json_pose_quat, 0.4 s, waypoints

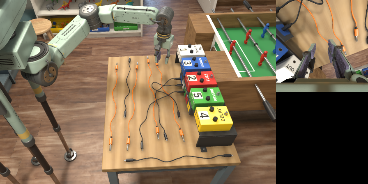R 781 173 96, 3 4 -100, -85 53 -1, 36. Base. Camera 583 -745 843, 5 68 -73, 100 -8 0
{"arm": {"position": [0.781, 0.173, 0.096], "rotation": [0.023, -0.487, 0.873, 0.009], "gripper": 0.036}, "base": [0.000, 0.000, 0.000]}

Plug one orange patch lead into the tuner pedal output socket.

{"arm": {"position": [0.771, 0.230, 0.079], "rotation": [0.019, -0.695, 0.718, 0.019]}}
